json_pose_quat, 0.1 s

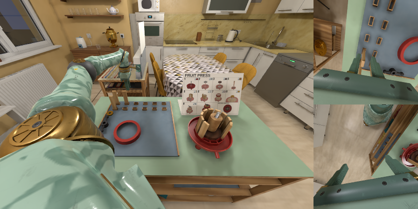R 389 -270 379, 0 0 -100, 0 100 0, 110. L 401 706 171, 0 0 -100, -64 -77 0, 30. Base. Head 50 40. Camera 132 66 563, 49 59 -64, 76 -64 0
{"right": {"position": [0.389, -0.270, 0.379], "rotation": [0.001, 0.001, -1.000, 0.000], "gripper": 0.110}, "left": {"position": [0.401, 0.706, 0.171], "rotation": [0.002, 0.941, -0.339, -0.001], "gripper": 0.030}, "base": [0.000, 0.000, 0.000], "head": [0.871, 0.698]}

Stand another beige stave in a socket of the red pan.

{"right": {"position": [0.390, -0.271, 0.378]}, "left": {"position": [0.401, 0.705, 0.172]}, "base": [-0.021, 0.017, 0.000]}
